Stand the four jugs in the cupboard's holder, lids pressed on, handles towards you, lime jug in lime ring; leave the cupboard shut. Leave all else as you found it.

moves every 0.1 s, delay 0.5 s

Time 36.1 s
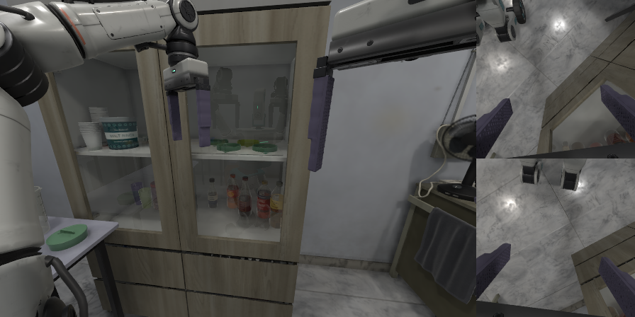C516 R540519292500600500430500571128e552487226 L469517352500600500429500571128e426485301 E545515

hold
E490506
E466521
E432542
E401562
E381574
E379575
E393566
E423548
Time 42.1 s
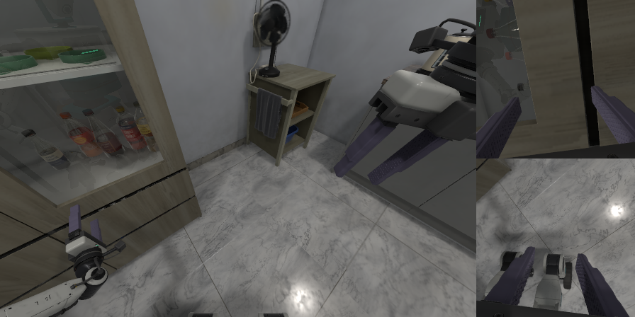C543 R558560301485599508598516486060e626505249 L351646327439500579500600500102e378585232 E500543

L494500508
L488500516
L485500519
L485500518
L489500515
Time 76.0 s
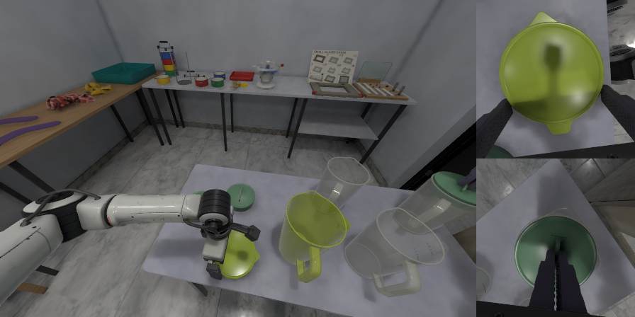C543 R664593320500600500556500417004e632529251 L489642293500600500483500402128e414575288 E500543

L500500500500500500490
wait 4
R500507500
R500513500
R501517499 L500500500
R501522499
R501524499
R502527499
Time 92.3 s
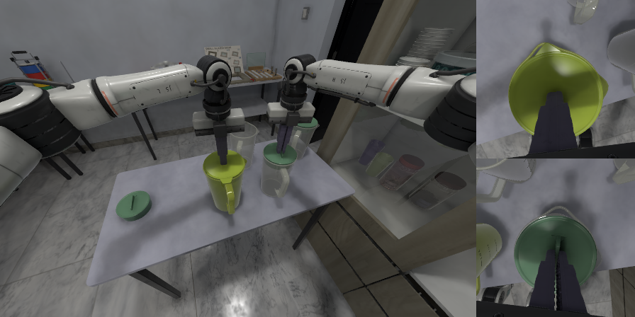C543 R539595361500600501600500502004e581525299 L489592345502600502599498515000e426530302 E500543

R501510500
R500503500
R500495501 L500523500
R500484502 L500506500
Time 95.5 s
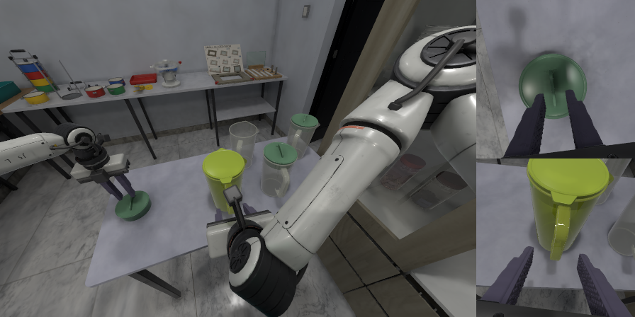C543 R496604308484571569597500523064e558516298 L398627334501600500594499533030e373543265 E500543

R496528526 L498522501
R495524522 L498519500
R497519517 L499514500
R498511511 L500509500
hold
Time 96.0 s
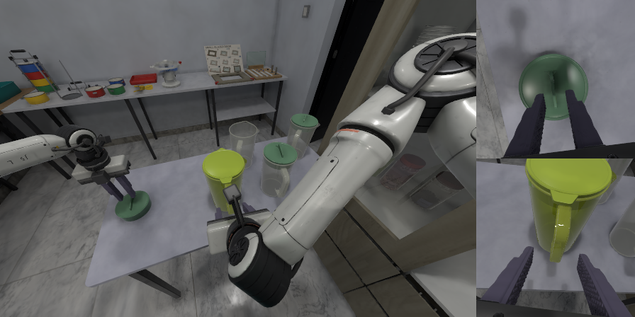C543 R496610312484571569597500522064e558520299 L397630335500600500595500532030e374545266 E500543

hold
R500500500500500500460 L500500500500500501470
R500500500500500500460
R500500500500500500460
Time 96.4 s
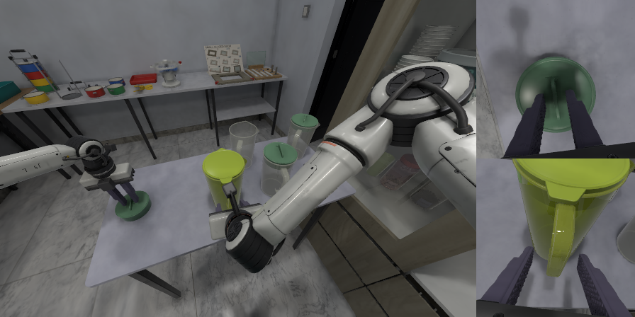C543 R494620321484571569597500522064e558526301 L397638335500600500595500532030e375547266 E500543

R499500500500500500460
R499500500500500500464
hold
hold
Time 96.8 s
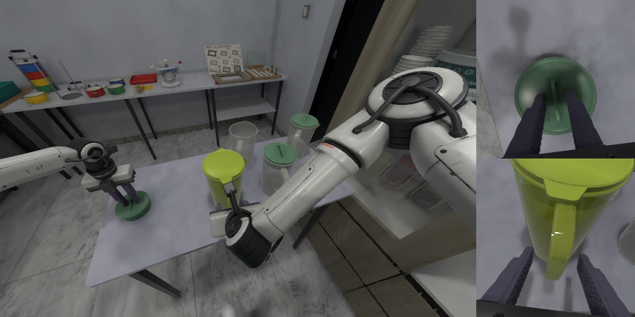C543 R494620322484571569597500523064e558526301 L397638335500600500595500531030e375547267 E500543

hold
hold
hold
R501484500500499500500e504485497 L503483502
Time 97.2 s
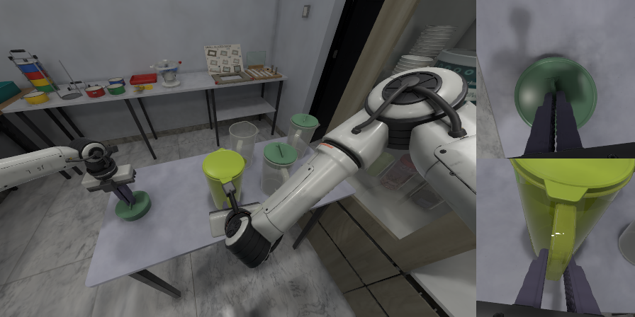C543 R494620322484571569597500523020e558526301 L397638335499600500595500531004e375547267 E500543

R502465500500497500500e512470493 L507466504500498499500
R506451500501495500500e524460489 L514456509500495499500
R509446500501493500500e534458484 L521454514499492500500
R513446502501491500500e544458477 L528454517499490500500
R517447502501489500500e551461470 L532457519500489500500e516484522
R520448500501488500500e556466463 L532459520500490500500e520483524
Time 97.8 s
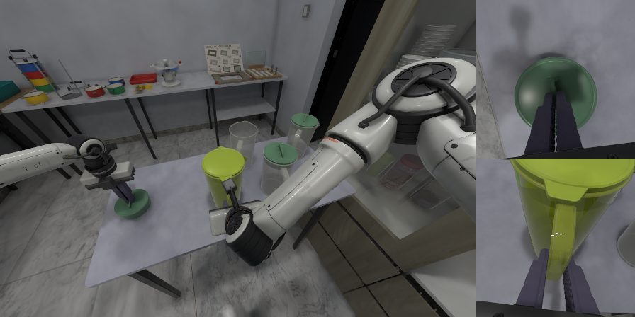C543 R494613321483572568597500525020e561519299 L398631336500600501594500533004e375545266 E500543

R523449499501489500500e556473457 L533459521500492500500e523483525
R525451498501492501500e552479453 L532459521500497500500
R527451496501494501500e546486450 L531458520500503500500
R529452494e540493452 L530457519501510500500
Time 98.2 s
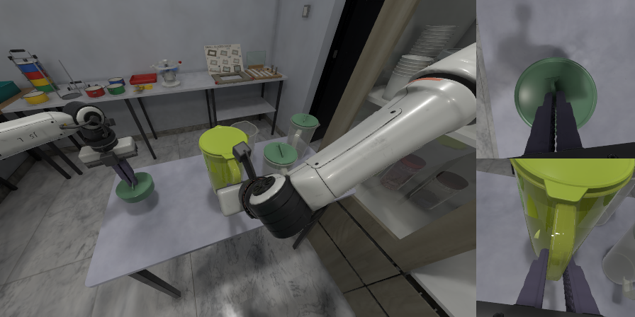C543 R500589322474572565592500538020e580500289 L410611343500600500589500546004e380538274 E500543

R529454493501500500500e533499456 L527457518501515500500
R526462493501502500500e526504466 L522463515500516500500
R520472495501503500500e519509480 L517472512500515500500
R512485498e509508492 L509485507501509500500
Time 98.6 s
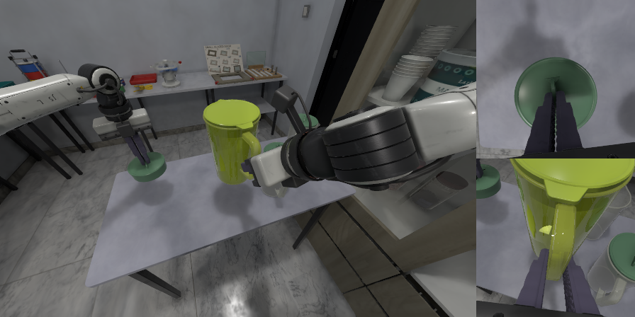C543 R511567320464571560586501551020e604491268 L424593352501600499587500550004e391531285 E500543

R504495500 L502495502
hold
L499501500500500500500
hold
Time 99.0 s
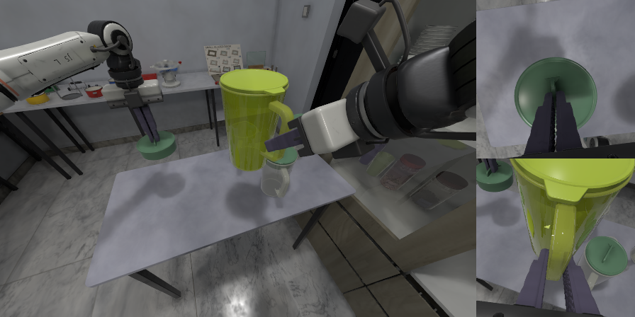C543 R522551317465571561587501549020e616492253 L434576359501600500596500529004e403523292 E500543

hold
R500500501
hold
hold
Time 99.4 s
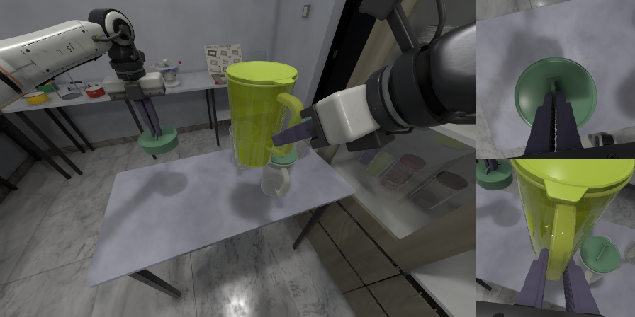C543 R523549317465571561587500549020e617493252 L435575359500600500596499527004e404523292 E500543

hold
B499500495
B495500481
R501499499 L501499500 B490500464
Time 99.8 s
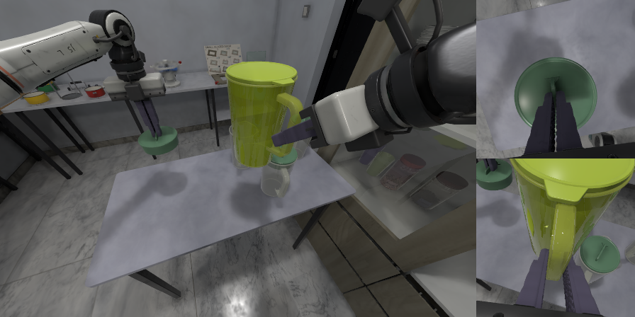C543 R523549317466571561587500549020e617493252 L435575359500600500596500527004e404523292 E500543

L502498499 B487501451
R502499499501501501500 L502498499 B486501446
B487500450
R500500500501500500500 B490500462
R500499500 B495500480
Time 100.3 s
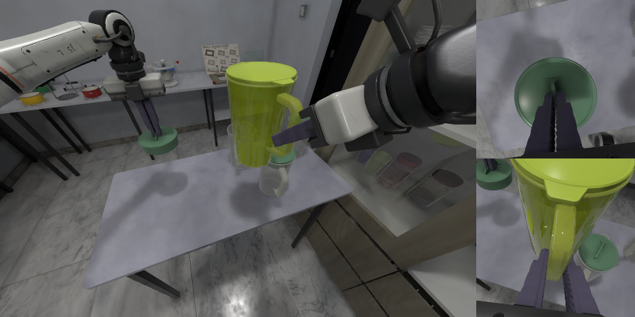C544 R523550317466571561587500549020e618493249 L435576359501600500596499527004e406523292 E500543

B505500492
L497501500 B520500489
R499501503 B535500478
L502502503 B546499469
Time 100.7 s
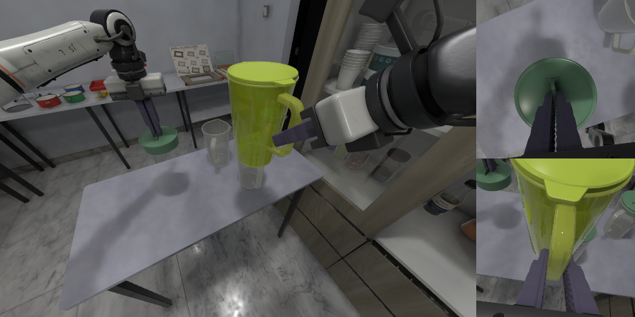C543 R523550317466571562588500548020e618493250 L435575359500600500596500527004e405523293 E500543

B552498465
B551498466
B543499471
B530500479
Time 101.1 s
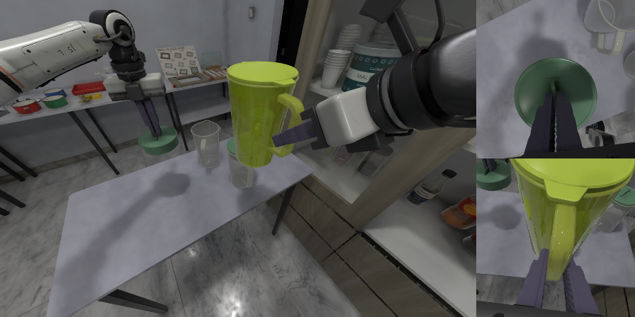C543 R523549317466570562588500548020e618493254 L435575359501600501596499527004e404523296 E500543

B513500490
L499498497
hold
hold
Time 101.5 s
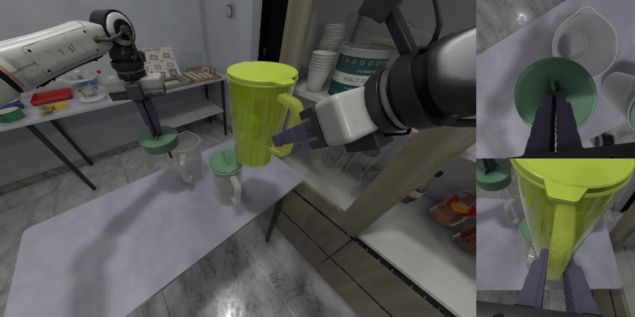C544 R523550317466571562588500548020e617493253 L435575359500600500596500527004e405523294 E500543

hold
hold
hold
L502506503500502500500
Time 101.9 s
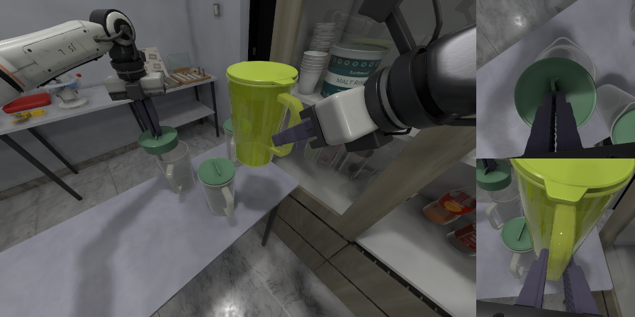C543 R523549317466571562588500548020e617493252 L435575359500600500596500527004e404523292 E500543

L504513507500505499500
L503517506
L502516503501502500500
L501510500
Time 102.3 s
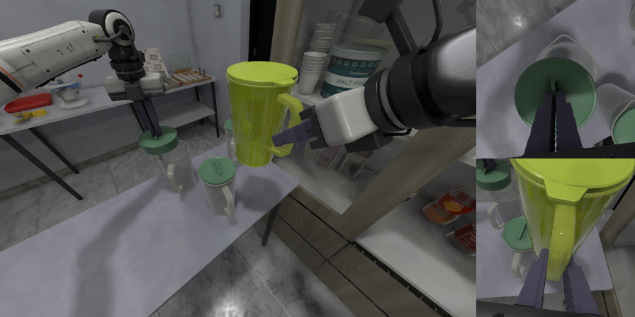C543 R523550317466571562588500548020e617493252 L435575359500600500596500527004e404523292 E500543

hold
hold
hold
hold
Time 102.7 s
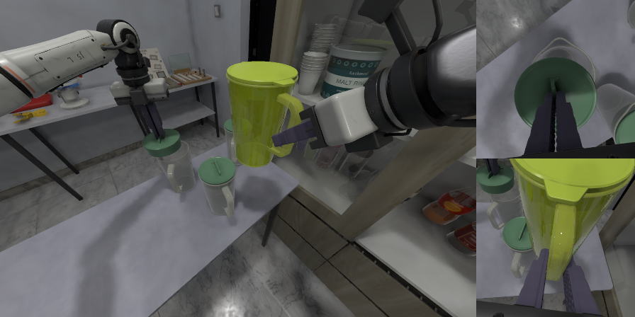C543 R523550317466571562588500548020e617493252 L436581361501600500598499522004e405526293 E500543

hold
L500499499
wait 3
L503502506
L507505512
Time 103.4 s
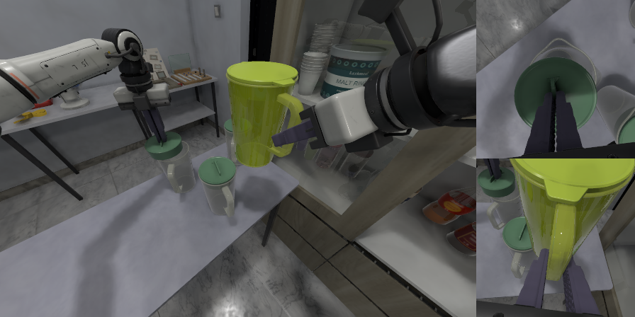C543 R523550317466571562588500548020e617493252 L436583361501600501598499521004e404526293 E500543

L507508510499500501500
L504509506
L502508503
L500507501
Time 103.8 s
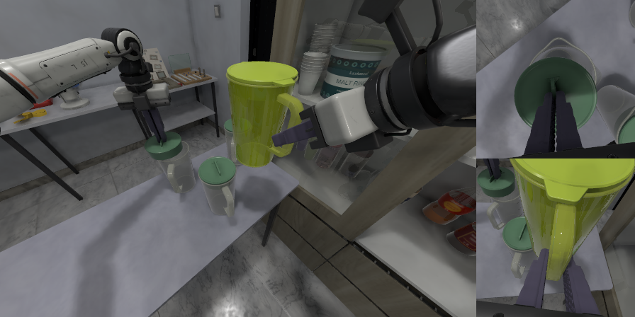C543 R523549317466571562588500548020e617493252 L436583362501600501598499522004e406526294 E500543

L500509500
L500511500
L500513500
L500514500
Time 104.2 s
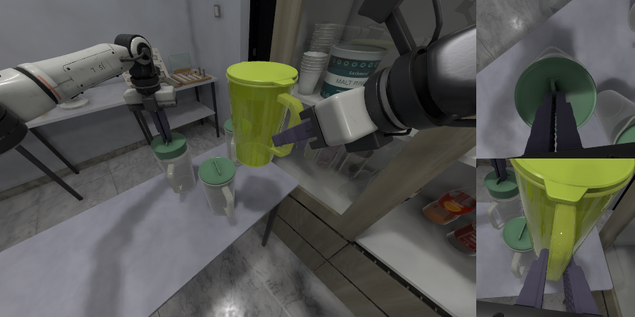C543 R523550317466571562588500548020e617493252 L439586365500600500598500522004e411528296 E500543

L500509500
hold
hold
L500507500
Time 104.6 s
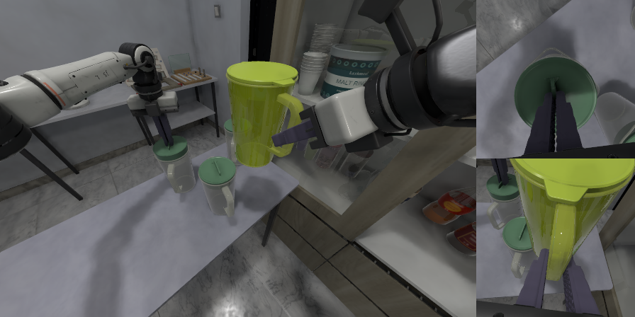C543 R523550317466571562588500548020e617493252 L439591365500600500598500522004e410530296 E500543

L501514500
L500519499
L500524500
L500528500
L500530500
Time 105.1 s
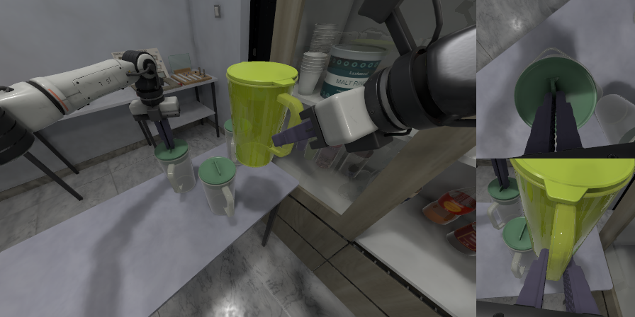C543 R523550317466571562588500548020e617493252 L439594365500600500598500522004e409531296 E500543

L500531500
hold
L500530499
hold
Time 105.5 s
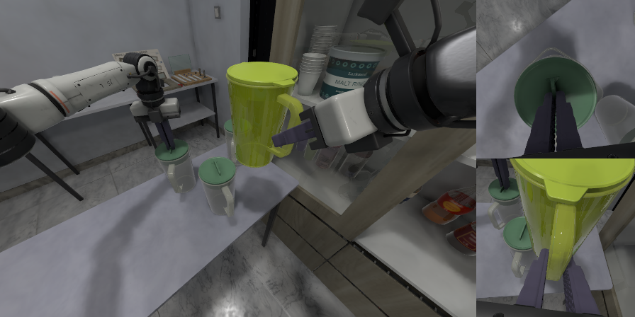C543 R523550318466570562588500548020e617493253 L439594366500600501598499522004e409532297 E500543

hold
L500520499498500499526
L500510499
L500503499
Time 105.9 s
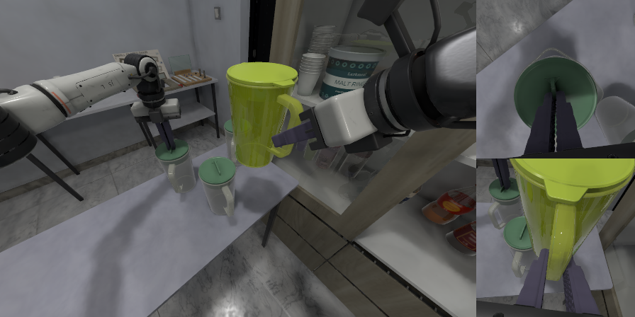C543 R523550318466570562588500548020e617494254 L438595367500600502598500522004e409532297 E500543

L500496499
L499485499499500500500
L501474499500501500534
L507470494505504500500
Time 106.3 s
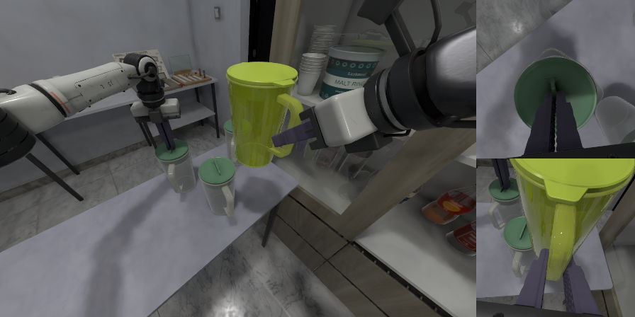C543 R523550317466570562588500548020e617493253 L439594366500600502598500522004e409532296 E500543

L514470486510508501500
L522475475513515501500
L530481468513520500500
L536487463513521499500
